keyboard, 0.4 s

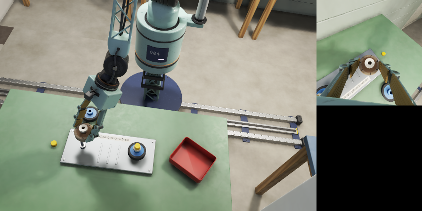R -196 1030 576, -37 86 -34, -67 1 75, 79. Camera 1171, 9 82 57, 99 -11 0

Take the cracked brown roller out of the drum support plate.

> d61 f25 w54 q3 x10
